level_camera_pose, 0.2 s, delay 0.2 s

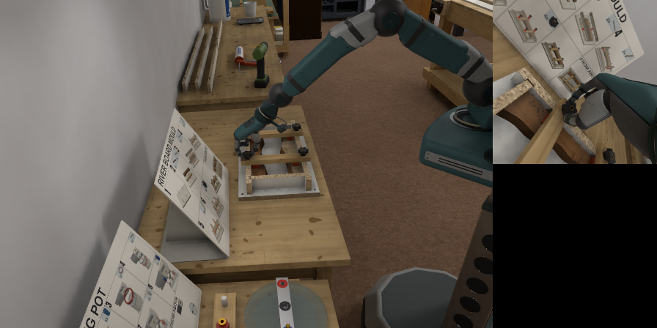R -40 669 1103, -2 98 18, -100 0 -8, 11, tips 15 29 124, 22 66 126, 7 43 71. Base. Camera 732, -4 54 84, 100 7 0
R490667526498598518400500492011t500500500i500500500m500500500 B500500500

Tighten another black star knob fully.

R490667526500600505401500511000t507529489i497473488m500500495 B500500501
